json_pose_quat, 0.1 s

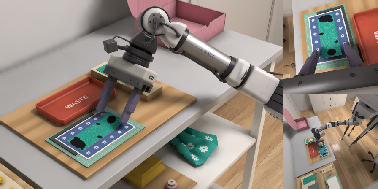R 823 2 38, 12 62 -78, 98 -19 0, 62. Camera 354 683 617, 42 -73 -54, -86 -50 0
{"arm": {"position": [0.823, 0.002, 0.038], "rotation": [0.212, -0.728, -0.600, -0.255], "gripper": 0.062}}

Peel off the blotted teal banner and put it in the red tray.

{"arm": {"position": [0.823, 0.003, 0.031]}}
